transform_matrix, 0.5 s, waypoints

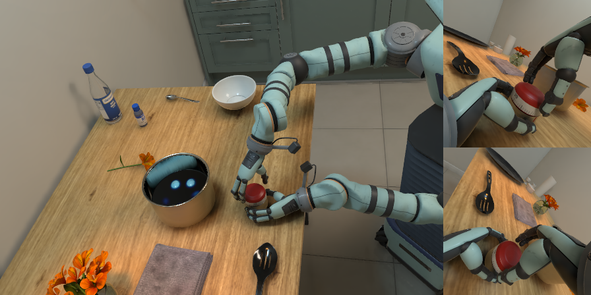R 726 -189 65, 0 0 -100, 99 10 0, 67, tips 13 0 105, 17 79 105, 4 80 106. L 728 -185 18, 33 -90 -29, -94 -34 0, 56, tips 13 -3 105, 18 -72 105, 4 -72 105. Camera 1008 395 874, -26 -67 -70, -83 53 -19
right matrix: -0.103 0.995 -0.001 0.726 0.995 0.103 -0.003 -0.189 -0.002 -0.001 -1.000 0.065; gripper: 0.067; thumb: 0.013 0.000 0.105; index: 0.017 0.079 0.105; middle: 0.004 0.080 0.106
left matrix: 0.096 -0.939 0.330 0.728 -0.273 -0.344 -0.899 -0.185 0.957 -0.003 -0.289 0.018; gripper: 0.056; thumb: 0.013 -0.003 0.105; index: 0.018 -0.072 0.105; middle: 0.004 -0.072 0.105

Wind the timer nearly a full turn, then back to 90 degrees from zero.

right matrix: 0.549 0.836 -0.001 0.726 0.836 -0.549 -0.005 -0.187 -0.005 0.002 -1.000 0.057
left matrix: 0.096 -0.939 0.330 0.728 -0.273 -0.343 -0.899 -0.185 0.957 -0.004 -0.289 0.018; gripper: 0.041; thumb: 0.013 -0.025 0.104; index: 0.018 -0.058 0.104; middle: 0.004 -0.064 0.104
